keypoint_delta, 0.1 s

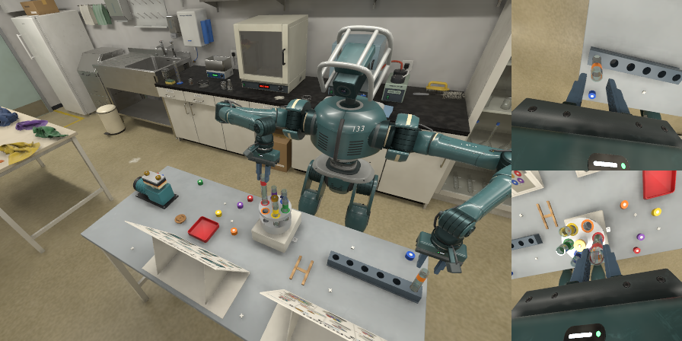R -22 630 737, -9 98 -16, -87 0 49, 23. L 478 761 418, 0 100 0, -87 0 50, 36. Base. Camera 943, -5 63 78, 100 8 0

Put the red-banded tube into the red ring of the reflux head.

R500505500493500505507500497 L500500500 B500500500
